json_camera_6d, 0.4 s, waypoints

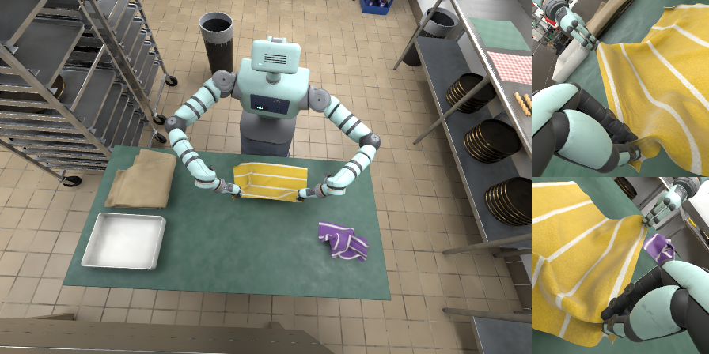R -143 82 1110, 2 44 90, 99 10 -7, 0, tips 11 34 105, 19 41 105, 4 43 105. L 166 99 1124, -15 42 89, 99 1 16, 0, tips 12 -30 104, 17 -41 105, 4 -39 105. Base. Camera 1147, 7 -43 -90
{"right": {"position": [-0.143, 0.082, 1.110], "rotation": [0.115, -0.894, 0.433, 0.993, 0.096, -0.065], "gripper": 0.000, "thumb": [0.011, 0.034, 0.105], "index": [0.019, 0.041, 0.105], "middle": [0.004, 0.043, 0.105]}, "left": {"position": [0.166, 0.099, 1.124], "rotation": [-0.059, -0.906, 0.420, 0.987, 0.010, 0.160], "gripper": 0.000, "thumb": [0.012, -0.030, 0.104], "index": [0.017, -0.041, 0.105], "middle": [0.004, -0.039, 0.105]}, "base": [0.000, 0.000, 0.000]}

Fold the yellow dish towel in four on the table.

{"right": {"position": [-0.146, 0.121, 1.124], "rotation": [0.088, -0.897, 0.433, 0.996, 0.075, -0.048], "gripper": 0.000, "thumb": [0.015, 0.056, 0.096], "index": [0.016, 0.029, 0.099], "middle": [0.004, 0.035, 0.102]}, "left": {"position": [0.163, 0.138, 1.138], "rotation": [-0.035, -0.903, 0.428, 0.989, 0.030, 0.145], "gripper": 0.000, "thumb": [0.015, -0.049, 0.097], "index": [0.016, -0.028, 0.099], "middle": [0.004, -0.034, 0.102]}, "base": [0.000, 0.000, -0.001]}
